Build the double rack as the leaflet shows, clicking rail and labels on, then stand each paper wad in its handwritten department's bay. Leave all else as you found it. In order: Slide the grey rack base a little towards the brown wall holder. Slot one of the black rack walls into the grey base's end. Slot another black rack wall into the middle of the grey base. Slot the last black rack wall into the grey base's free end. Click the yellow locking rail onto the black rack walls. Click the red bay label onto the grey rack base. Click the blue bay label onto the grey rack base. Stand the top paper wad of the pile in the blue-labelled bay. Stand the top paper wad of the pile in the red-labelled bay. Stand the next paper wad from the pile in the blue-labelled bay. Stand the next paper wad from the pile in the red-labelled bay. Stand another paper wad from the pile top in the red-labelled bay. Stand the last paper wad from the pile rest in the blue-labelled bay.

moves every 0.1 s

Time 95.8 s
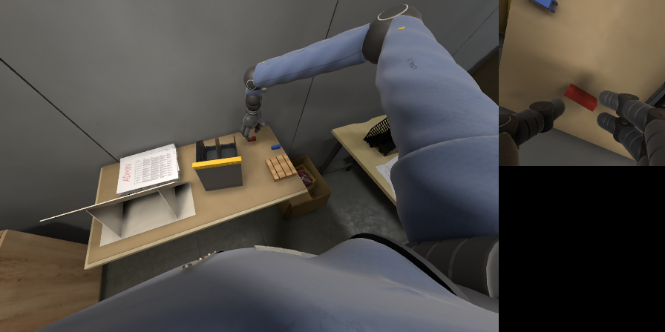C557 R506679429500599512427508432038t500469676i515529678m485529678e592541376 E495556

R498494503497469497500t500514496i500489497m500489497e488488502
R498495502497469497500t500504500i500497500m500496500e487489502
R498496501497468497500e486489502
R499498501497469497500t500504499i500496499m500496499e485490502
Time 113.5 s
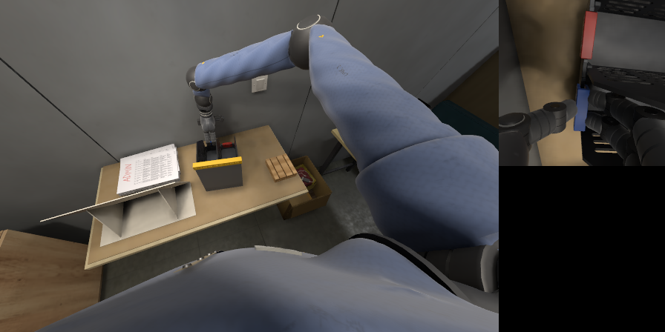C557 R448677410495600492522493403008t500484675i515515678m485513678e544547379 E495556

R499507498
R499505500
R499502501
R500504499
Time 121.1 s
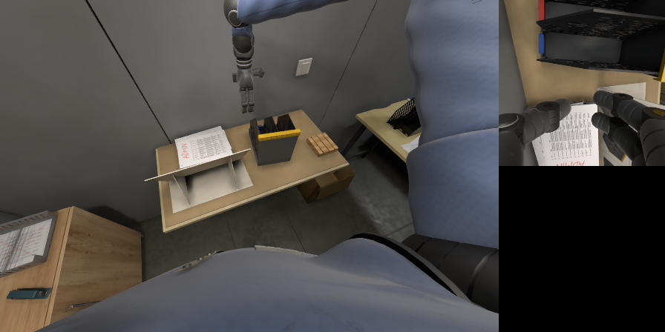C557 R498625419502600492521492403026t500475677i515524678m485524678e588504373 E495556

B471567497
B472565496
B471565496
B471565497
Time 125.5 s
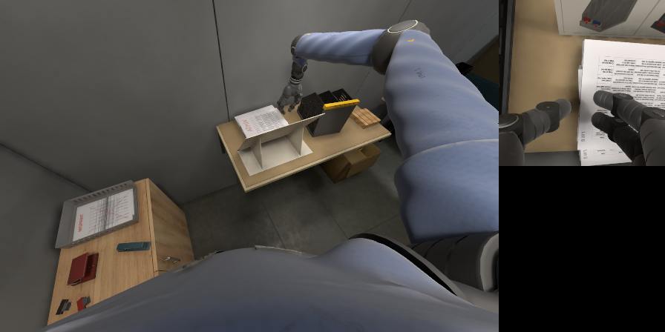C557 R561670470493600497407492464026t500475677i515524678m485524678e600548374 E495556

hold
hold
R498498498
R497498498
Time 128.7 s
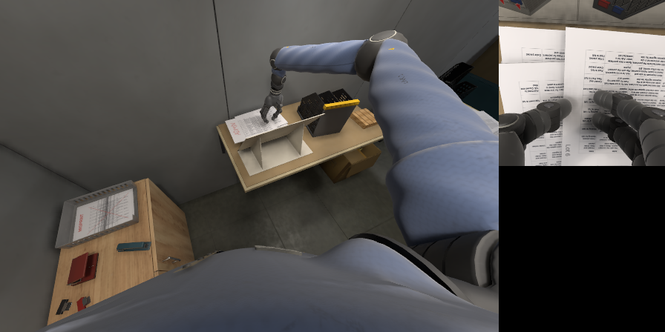C557 R534679461493600497407493464027t500475676i515524678m485524678e593553376 E495556

R467483487502498498500
R452488481504495492500
R443492479507493487500
R438494479509491485500e443489510
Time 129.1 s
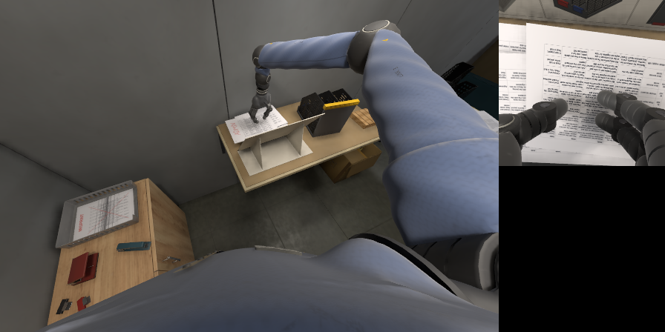C557 R515674455504600504410505457035t500471677i515528678m485529678e582548378 E495556

R440494479510491485500e439488507
R442494478510491485500e435492504
R442494478510490485500e428496501
R444496479510491485500e423500497
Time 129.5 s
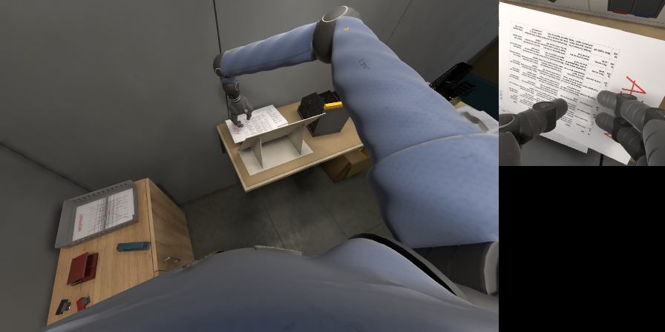C557 R491671447524595522421532447036t500470677i515528678m485529678e555543380 E495556

R444497479509491486500e420504493
R447500480509491486500e421508488
R453506482509492486500
R469520487508493488500
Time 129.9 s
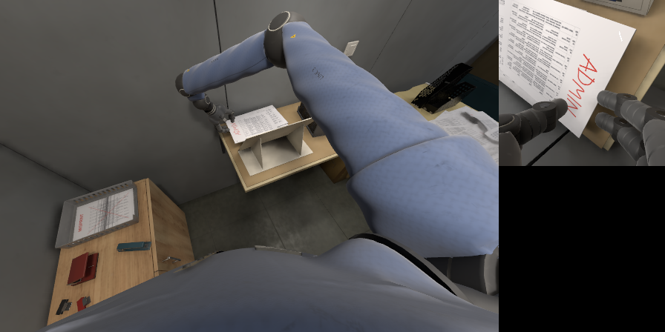C557 R470672439539584538438554444036t500470677i515528678m485529678e523545375 E495556

R483528494507494491500
R496529497504497494500
R501520498503498497500
R503508499
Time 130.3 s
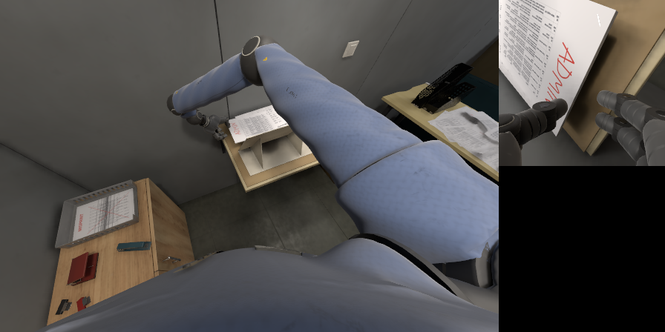C557 R466683438545577546447564445036t500470677i515528679m485529678e511555371 E495556

hold
R500499499500500500500
hold
R500499499
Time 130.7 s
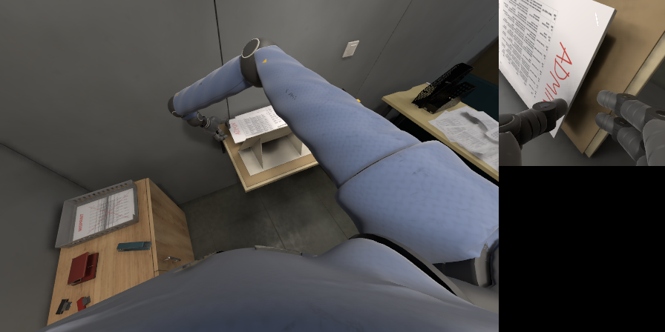C557 R466684438544577547447564445036t500470677i515528679m485529678e510555371 E495556

R508500503
R517502507
R522502508
R522501508t500504500i500496500m500497500e515500505
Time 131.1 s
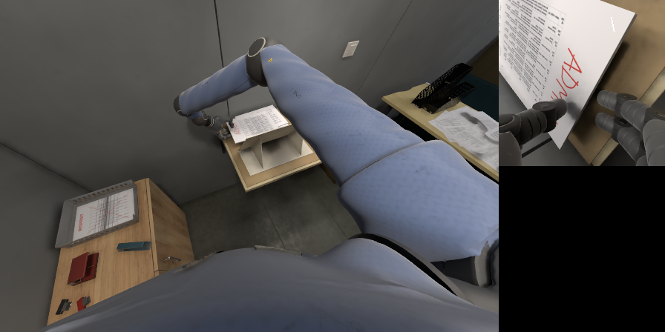C557 R472685441545576547447564445036t500470677i515528679m485529678e516555373 E495556

R519499506t500505500i500494500m500495500e512498504
R515498504t500505500m500495500
R507498502t500505500i500494500m500495500
R502499500t500505500i500499499m500495500
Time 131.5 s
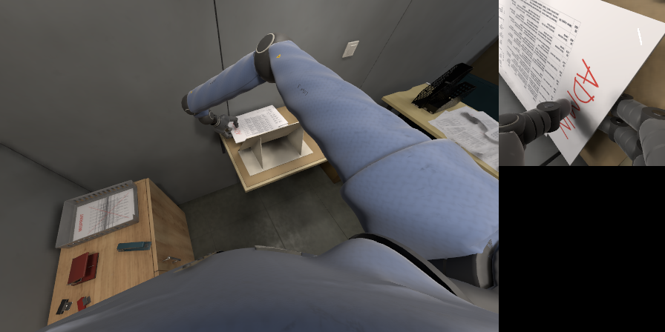C557 R478685443544577547447564445025t500476677i515524679m485524678e520554374 E495556

Rt500505500m500495500
Rt500505500m500495500
Rt500505500m500499500
Rt500505498i500496499m500496498
Rt500517492i500485495m500485494
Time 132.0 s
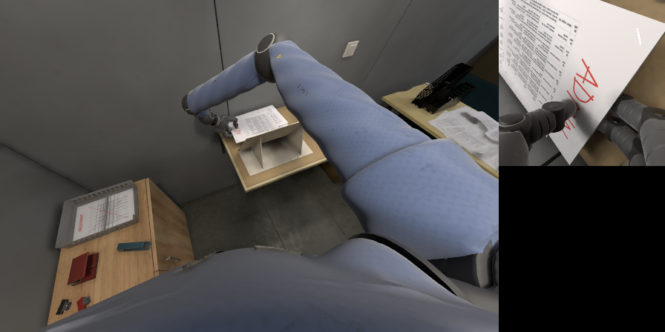C557 R479685443544576547447564445018t500482677i515524678m485521678e520554374 E495556

Rt500529484i500475491m500475489
Rt500530482i500474489m500472487
Rt500529484m500472487
R499498499i500476490
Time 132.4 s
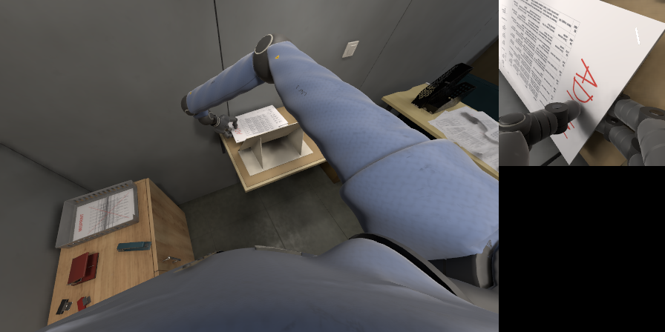C557 R479685444546575548448566446009t500487673i515519676m485517677e519554374 E495556

R499488498t500526486
R499474498
R505459500501501504500
R513448502504503506500e529460507
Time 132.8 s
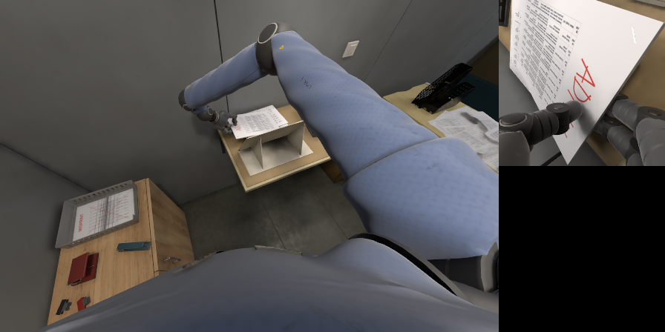C557 R479675443545575549447566447003t500490672i515517676m485515677e523546375 E495556

R521444503506504507500
R526444505509505508500t500523488i500478490m500475488
R530446507509506509500
R532448508507506510500e550464501
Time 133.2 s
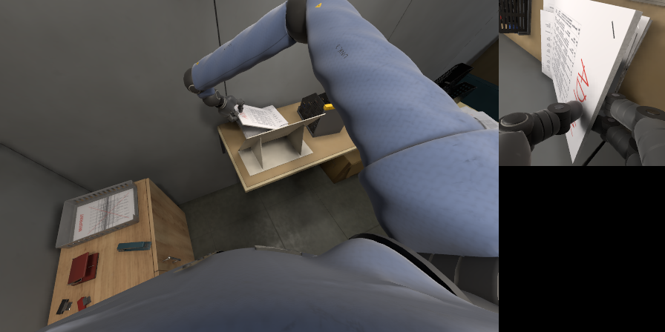C557 R490652446540573556436565460000t500490673i515513675m485513676e541527377 E495556

R534452510504505512500t500525487i500481492e560465498
R537458511501504513500e569473496
R537464513498502514500e572473491
R537469514496501515500e573478488
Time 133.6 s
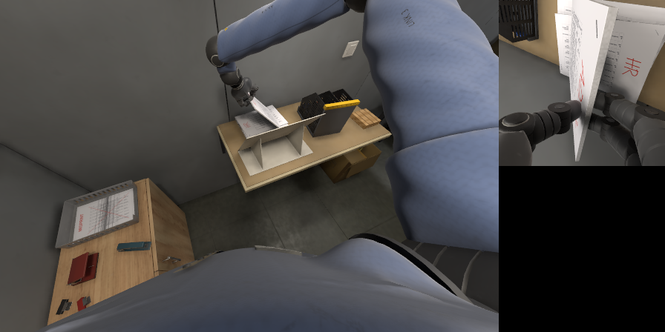C557 R505633451528578556422552465000t500490674i515512675m485512676e570512375 E495556

R536473513494500516500e575490486
R536473513494500517500e577498483
R537470514494500517500t500526485e575500479
R538465514493500518500
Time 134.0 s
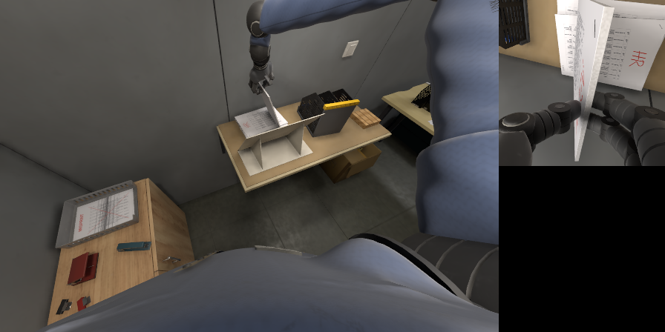C557 R521622457508587548412529462000t500489674i515512675m485511675e602507367 E495556

R538459513493500519500
R541454510494500517500
R546454503496500513500m500480490e551499472
R548457497497501508500e543495472
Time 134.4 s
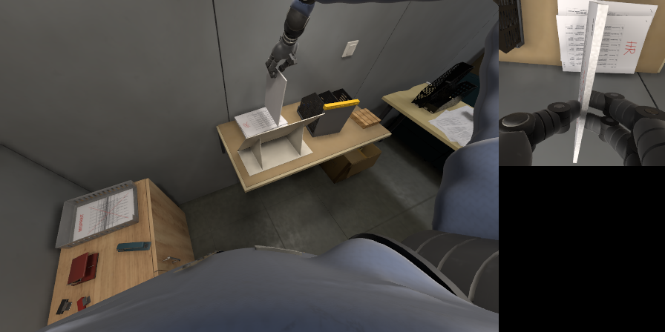C557 R538604461486591540408503461000t500489674i515512675m485510675e628507354 E495556

R548459492499502504500e536492473
R548461491499503502500e532492473
R548462491499503501500e529493474
R550462491499503501500e527494474
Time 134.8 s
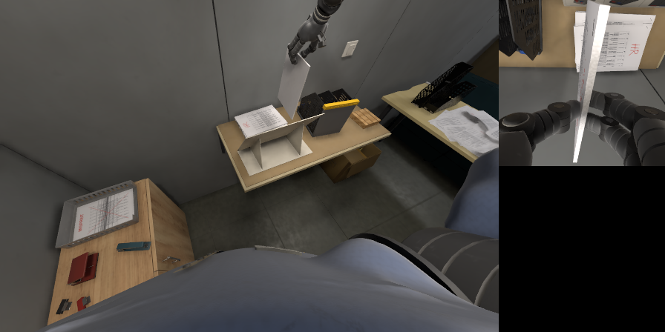C557 R560587458483590539407498465000t500489674i515512675m485510675e644503341 E495556

R550462491499503501500e525494474
R551463490499502501500e523495475
R549464490499502501500e521495476
R551468490500503501500t500527483e520497477
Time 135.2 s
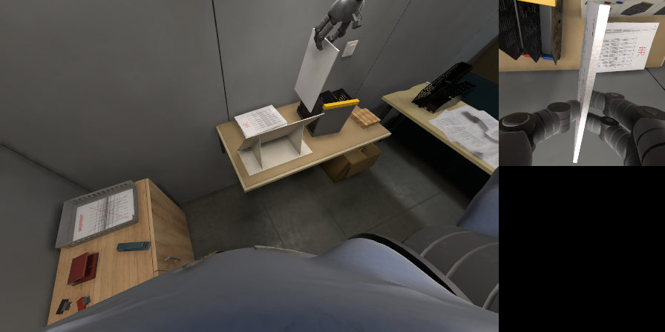C557 R583572454482590539405495468000t500489674i515512675m485510675e655500329 E495556

R554474490500503500500
R553481489499503501500e518501478
R549488490e515500480
R538493492500502500500e512503486
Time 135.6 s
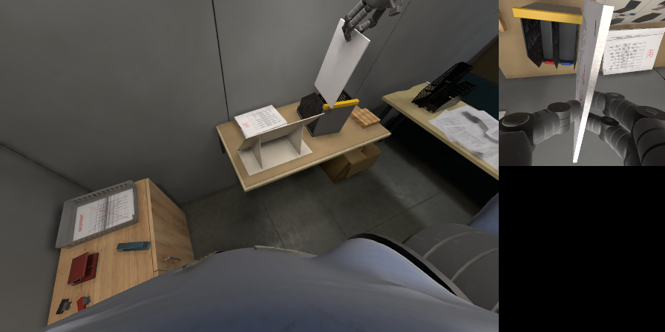C556 R606564451481590539404492471000t500489674i515512675m485511675e664499317 E495556

R522496495
R509497497
R502498498
hold
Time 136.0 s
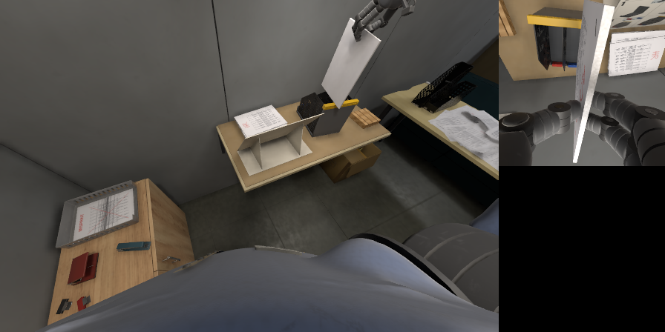C556 R613564450482590539404493473000t500489674i515512675m485511675e666501315 E495556

hold
hold
hold
R499497497
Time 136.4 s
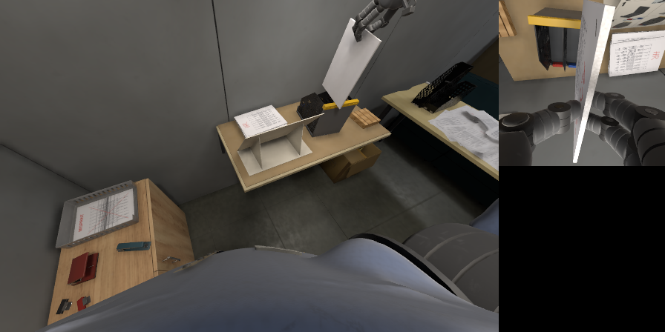C556 R613564450482590539404493473000t500489674i515512675m485511675e667501315 E495556

hold
hold
R496497512
R492497527
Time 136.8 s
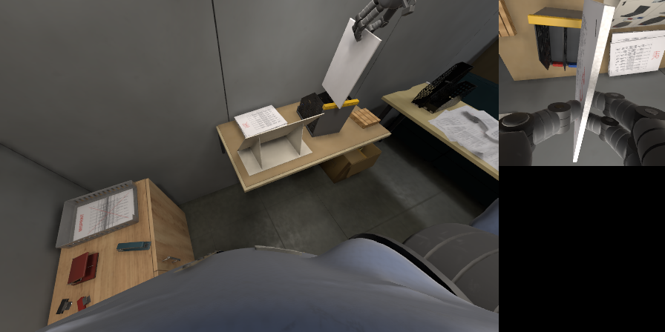C556 R613564452482590539404493473000t500489674i515512675m485511675e665500317 E495556

R488497542499499499500e466490537
R486499550500499498500e458490544
R487504544501499498500e464498538
R492515529501499498500e477507527
